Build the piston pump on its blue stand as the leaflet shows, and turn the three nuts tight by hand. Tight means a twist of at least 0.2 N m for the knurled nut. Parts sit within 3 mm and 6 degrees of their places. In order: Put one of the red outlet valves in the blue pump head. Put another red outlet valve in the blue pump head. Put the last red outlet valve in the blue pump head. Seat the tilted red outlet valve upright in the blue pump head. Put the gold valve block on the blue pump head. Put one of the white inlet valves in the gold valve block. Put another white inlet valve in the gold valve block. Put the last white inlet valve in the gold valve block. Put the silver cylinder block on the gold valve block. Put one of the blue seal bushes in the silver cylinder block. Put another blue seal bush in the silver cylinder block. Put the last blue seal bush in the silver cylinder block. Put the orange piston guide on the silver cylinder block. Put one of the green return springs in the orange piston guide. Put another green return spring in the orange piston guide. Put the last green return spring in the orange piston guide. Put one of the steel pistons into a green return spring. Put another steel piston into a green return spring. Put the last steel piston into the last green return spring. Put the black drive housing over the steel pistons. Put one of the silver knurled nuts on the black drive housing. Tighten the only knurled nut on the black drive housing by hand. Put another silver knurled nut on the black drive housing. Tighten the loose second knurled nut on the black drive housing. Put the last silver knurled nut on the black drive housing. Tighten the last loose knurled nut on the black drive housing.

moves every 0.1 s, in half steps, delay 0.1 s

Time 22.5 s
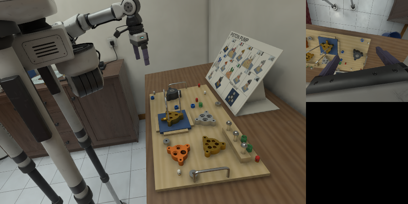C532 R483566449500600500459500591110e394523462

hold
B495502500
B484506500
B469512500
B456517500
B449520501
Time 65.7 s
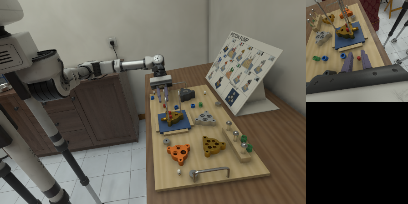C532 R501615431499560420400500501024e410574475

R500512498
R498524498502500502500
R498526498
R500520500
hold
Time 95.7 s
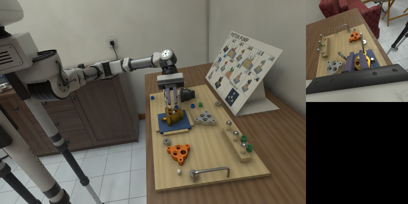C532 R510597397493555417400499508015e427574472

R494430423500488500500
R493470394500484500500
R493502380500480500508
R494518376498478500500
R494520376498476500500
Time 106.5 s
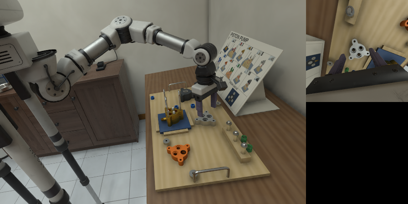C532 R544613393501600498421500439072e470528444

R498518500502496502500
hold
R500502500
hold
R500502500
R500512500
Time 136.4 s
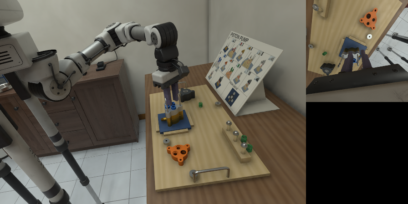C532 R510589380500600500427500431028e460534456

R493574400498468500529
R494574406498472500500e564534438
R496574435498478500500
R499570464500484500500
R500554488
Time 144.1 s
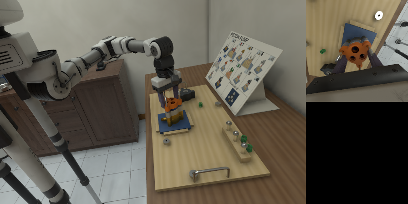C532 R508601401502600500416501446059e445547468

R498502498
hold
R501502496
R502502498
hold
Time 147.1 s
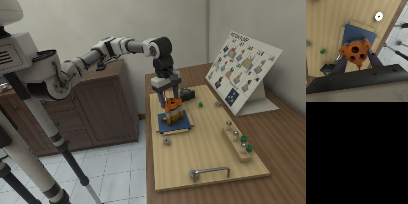C532 R508601401503600499416502446059e444548468

R500508500501502506500
hold
hold
hold
R500502500
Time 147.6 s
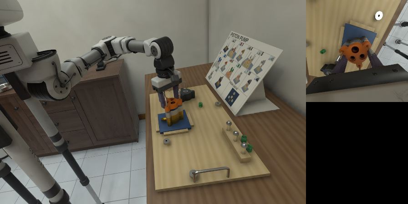C532 R508601401501600500415501447059e445547468

R500498500
R498498500
hold
hold
R500500498
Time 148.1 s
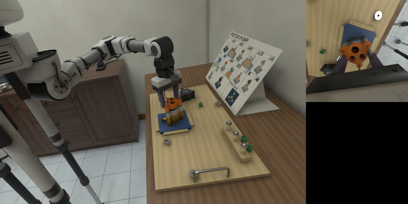C532 R508601401501600500415501447059e445547468

hold
R502500498
R504500501
hold
R500500502
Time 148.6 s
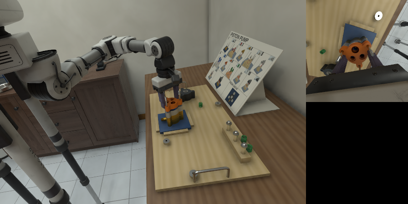C532 R508601401500600500415500447059e445547467

hold
R498500502
hold
R498500498
hold
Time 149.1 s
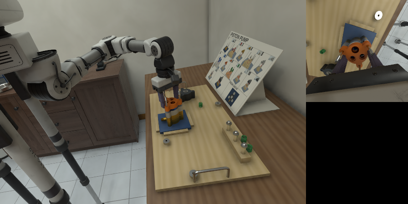C532 R508601401501600500415501447059e445547468

R500500498
R502500498
R504502501
hold
R500500502
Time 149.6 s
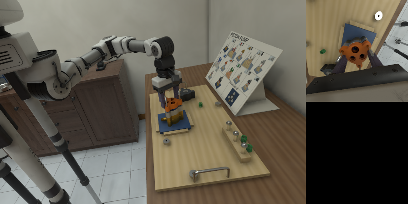C532 R508601401500600500415500447059e445547467

hold
R498502502
hold
R498502498
hold
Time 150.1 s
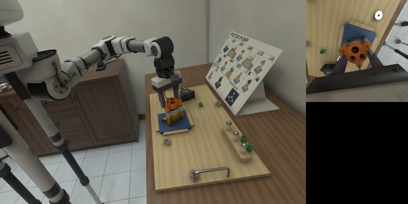C532 R508601401501600500415501447059e445547468

R500500498
R502502498
R502502500
R502502502
hold
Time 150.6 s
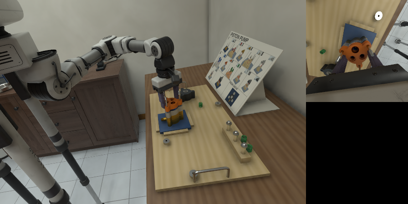C532 R508601401501600500415501447059e445547467

R500502502
hold
R498502500
hold
R500504500
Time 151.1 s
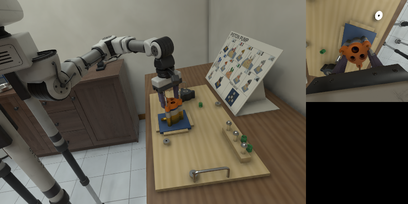C532 R508601401501600500415501447059e445547467

hold
hold
R500494498
R500484498
R500466500
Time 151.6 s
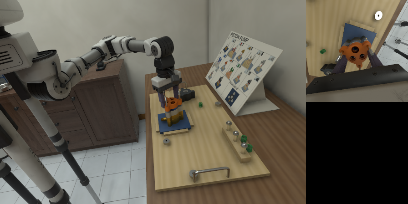C532 R508600401501600500415501447059e445547467

R500450500
R500448500
R500458500
R500476500
R500490500
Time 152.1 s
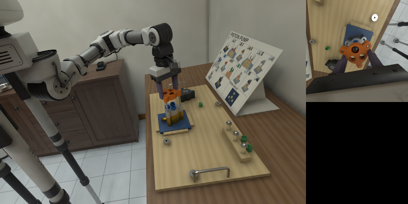C532 R508589401501600500415501447059e445541467

hold
hold
R500520500
R500540500500498500500
R500548500
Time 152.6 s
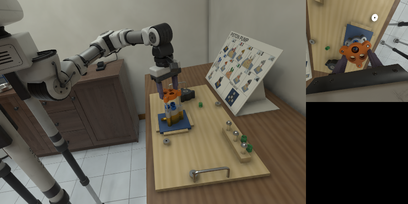C532 R508591401500600500415500447059e445541467

R500540500500498500500
R500528500
R500518500
R500508500
hold
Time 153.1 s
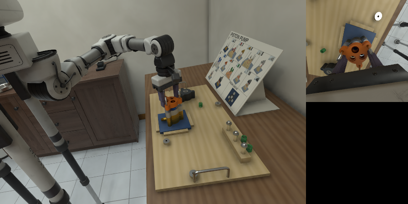C532 R508600401500600500416500445059e445545467

R500500500
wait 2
R500504500
R500508500
R500510500
R500510500
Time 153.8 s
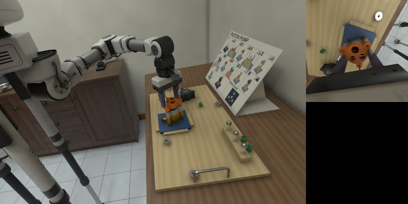C532 R508601401500600500416500445059e445546467

R500510500
R500510500
R500506500
hold
hold
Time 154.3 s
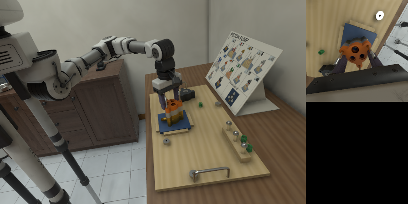C532 R508603401500600500416500446059e445547467

R500502500500500500510
R500502500500500500507
hold
hold
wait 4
R500486500e500500500
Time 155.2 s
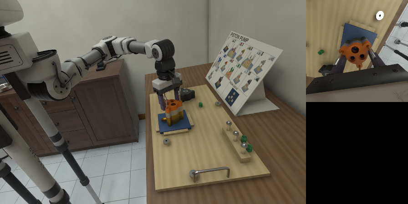C532 R508603401500600500416500446066e445547467

R500460500e500486498
R502428500500502500500e501466496
R502398500500504500500e501452494
R519406510500510500500
R554450533500518500500
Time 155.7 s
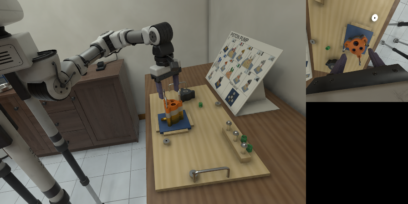C532 R509586401501600500415501447066e445541467

R584500551500524500465
R599536559500528500500
R601552561502532500500
R603558564502534498500
R592568556500532498500
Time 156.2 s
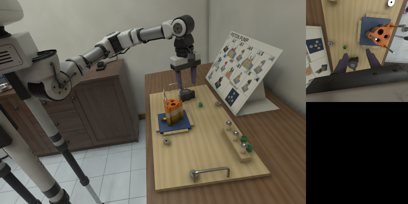C532 R531590414499600500405499469046e453543463

R573586546500530498500
R547596528502526498500
R523594513502520498500
R506578503500512498500
R500554500
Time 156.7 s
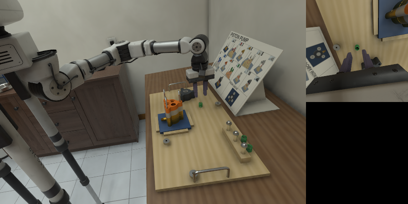C532 R544612422500600500400500491031e460553458

R500530500
R500512500
hold
hold
R500516500502502500500
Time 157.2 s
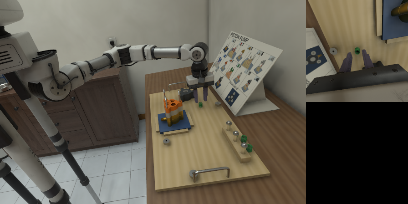C532 R544617422500600500400500492031e460557458

R498528500
R498530500
R500522500500500500483
hold
R500504500
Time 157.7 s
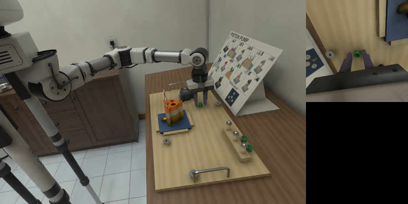C532 R544623422500600501400500493031e460559458

hold
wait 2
R500500500500500500494
hold
R500496500
R500474500500502502500
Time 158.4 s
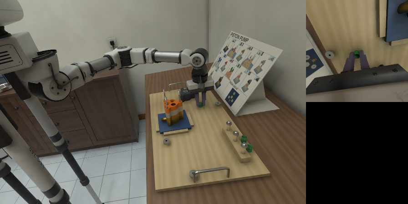C532 R544623422500600501400500493017e460560458

R498444500498506502500
R495410495494516499500e495468505
R483390488492528499500
R451398470488538500500
R420416451486542502500
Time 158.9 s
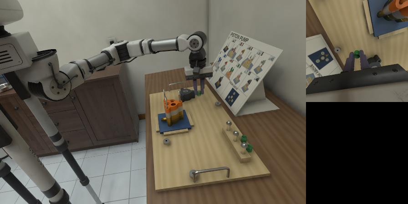C532 R541603421500600496400500508017e459553459

R400432445485544504500
R395438442487542506500
R397452442489536507500
R404470447491528507500e465488518
R438510466493516505500e472484513
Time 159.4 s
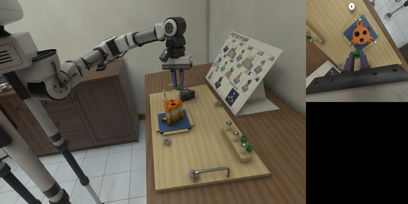C532 R516587407494599487409500542017e448548466

R472544484e483498508
R495550495e496518503
R500534498e498514502
R500514500e500506500
hold
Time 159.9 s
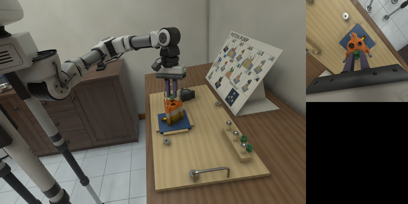C532 R510595403492598485411500546017e444548468

hold
hold
R500506498
R502510498
R502510498
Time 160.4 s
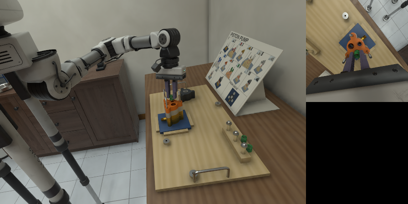C532 R510596403492598485411500546017e444549468

R500508500
R500506502502500498500
R501502504506500497500
R502502502513500494500
R500502498519500490500
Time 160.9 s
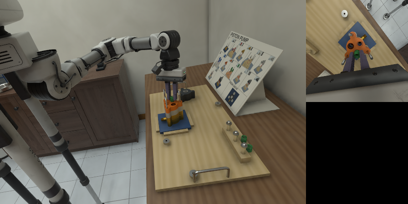C532 R511597404493599488411500546017e444549468

R498502498519500490500
R498504498515502492500
hold
hold
hold
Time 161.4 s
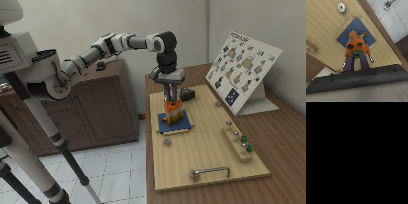C532 R511598403500600500412500547017e445544467

R500502500500498500510
R500502500500498500505
hold
hold
hold
R500500500
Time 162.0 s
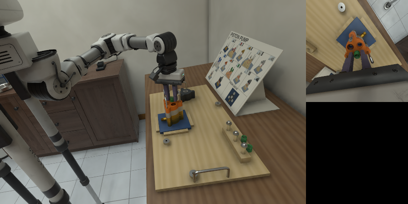C532 R511598403500600500411500546022e445544467

R500488500500502500500
R500464500
R504432497500504500500
R509406493502510500500
R531420476500518500500
R565468450500526500500
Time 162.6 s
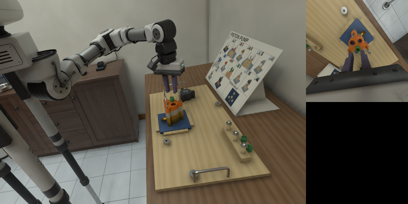C532 R511585403500600501413500550022e446538466

R589514433500534500509
R598532426500540500500
R596534426500542500500
R596536426500546498500
R598538426500548498500
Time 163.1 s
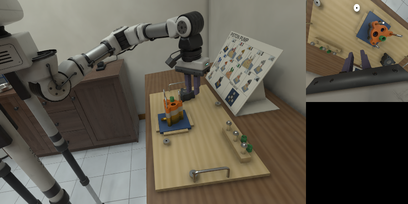C532 R532585386499600500432499573022e468538450

R599538424500548498500
R599536424500546498500
R598536426500544498500
R587550437500542498500
R565576452500538498500
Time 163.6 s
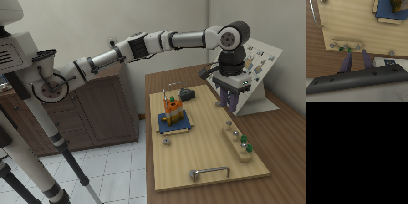C532 R557594367499600500468500595031e487544424

R540590471500530498500
R518590488500522498500
R504572499500514498500
R500550502
R500528500500502498500
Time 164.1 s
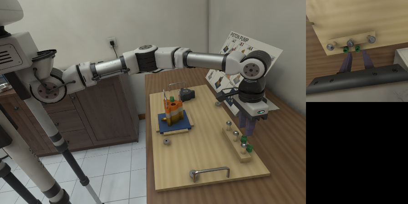C532 R566614360499600501492499600031e492554412

hold
hold
hold
R502512502
R501526504498500502500
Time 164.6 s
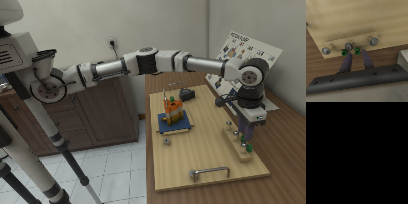C532 R566618360500600501493499600031e492555412

R502528502
R502520500500500500483
R500510500
hold
hold
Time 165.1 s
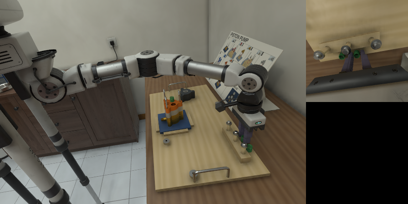C532 R566623360500600500493500600017e492558412

R500496500500500500494
R504476499
R506450501
R495424507500500498500
R479410520
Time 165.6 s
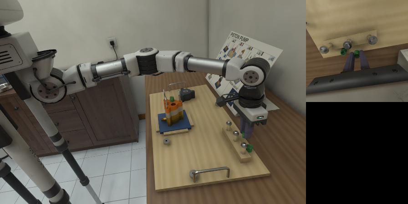C532 R567616360500600500493500600017e492555412

R447420538499502496500
R416438554499502494500
R401450562501502494500e434478621
R397454561501502494500e432482606
R397456561501500494500
